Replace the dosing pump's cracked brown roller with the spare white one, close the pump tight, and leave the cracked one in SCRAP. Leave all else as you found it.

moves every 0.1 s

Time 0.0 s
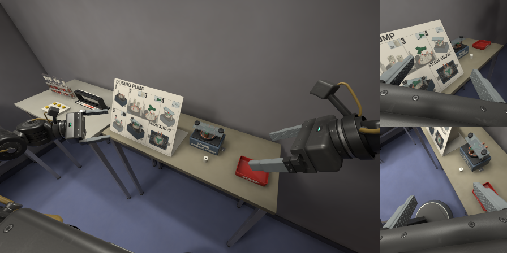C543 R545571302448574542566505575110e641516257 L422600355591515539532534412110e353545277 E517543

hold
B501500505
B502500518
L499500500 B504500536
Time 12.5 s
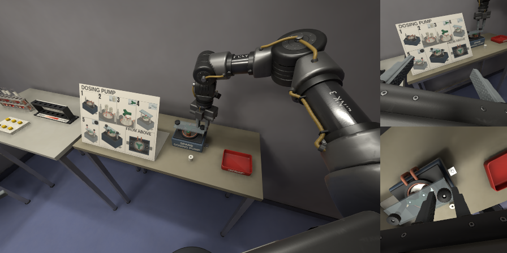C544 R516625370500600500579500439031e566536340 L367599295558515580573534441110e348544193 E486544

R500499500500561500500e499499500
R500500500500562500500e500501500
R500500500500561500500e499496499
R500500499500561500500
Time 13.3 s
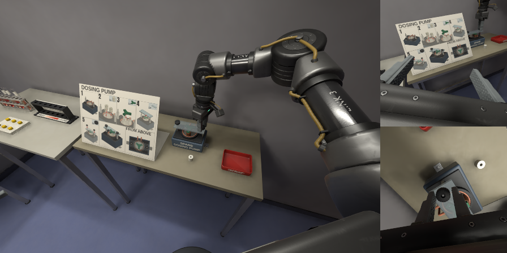C544 R516625370500600500434500425031e566536340 L367599295558515580573534441110e348544193 E486544

R500500500500561500500e501505501
R500500500500561500500e499504501
R500500500500548500500e500500500
R500499500500528500500
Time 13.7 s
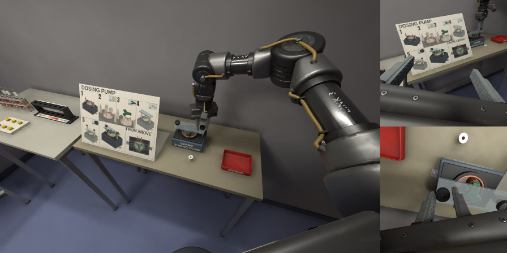C544 R516625370500600500401500487031e566537340 L367599295558515580573534441110e348544193 E486544

R500500499
hold
R501500500500499500481
hold
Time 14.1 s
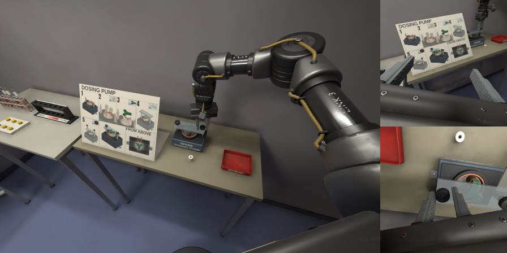C544 R516625370501600500400501490026e566537340 L367599295558515580573534441110e348544193 E486544

hold
R499500500
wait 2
R499500500500478501500e498494499
R499500500500455501500
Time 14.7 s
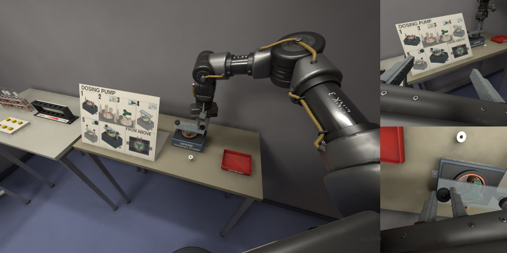C544 R516625370500600500402501483025e566536340 L367599295558515580573534441110e348544193 E486544

R499500500500440501500
R499500500500439500500e496488497
R499500500499439500500
R499500500499439500500e493486496
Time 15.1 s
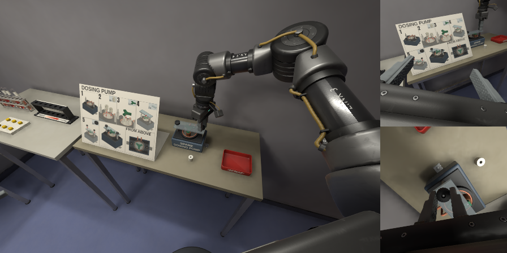C544 R516625370500600500445500417025e564532339 L367599295558515580573534441110e348545193 E486544

R499500500499439500500
R499500500500438500500e498494498
R500500500500438500500e501500500
R500500500499439500500e500503501
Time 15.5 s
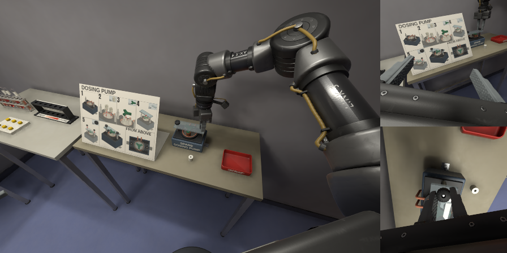C544 R516625370500600500522500403025e563529338 L367599295558515580573534441110e348544193 E486544

R500500500499439500500e500502501
R499500501500440500500
R499500501500439500500e499500500
R499500501500438500500e499501500
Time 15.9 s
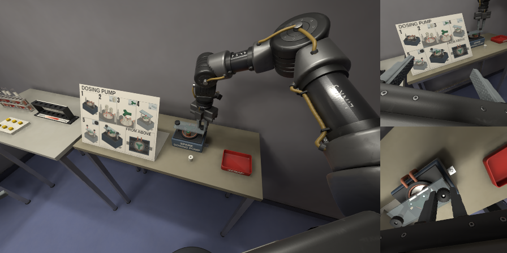C544 R516625370500600500586500449025e563529339 L367599295558515580573534441110e348545193 E486544

R499500501500438500500e499501500
R499500501500439500500e498500500
R499500501500439500500e498499500
R499500501500439500500e499502501
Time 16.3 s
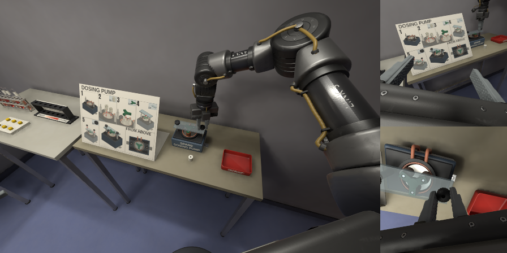C544 R516625370500600500596500529025e563529338 L367599295558515580573534441110e348544193 E486544

R499500501500439499500e498501500
R499500501500438500500e500501500
R499500501500438500500e498500500
R499500501501438500500e499500500
